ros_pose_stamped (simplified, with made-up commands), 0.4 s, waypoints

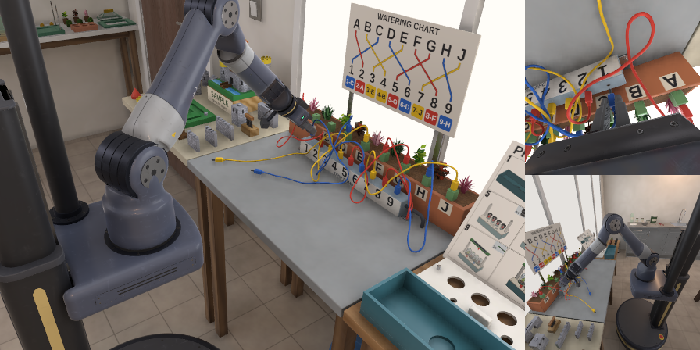R 677 183 913, 68 -5 -73, 7 100 0, 12. Base. Camera -159 -787 1532, 48 70 -53, 83 -55 1
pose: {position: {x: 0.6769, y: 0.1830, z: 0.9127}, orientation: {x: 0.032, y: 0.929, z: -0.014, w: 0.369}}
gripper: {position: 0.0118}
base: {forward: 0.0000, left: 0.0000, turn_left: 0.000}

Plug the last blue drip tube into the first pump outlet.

pose: {position: {x: 0.6768, y: 0.1816, z: 0.9071}, orientation: {x: 0.032, y: 0.929, z: -0.014, w: 0.368}}
gripper: {position: 0.0005}
base: {forward: 0.0000, left: -0.0001, turn_left: 0.000}
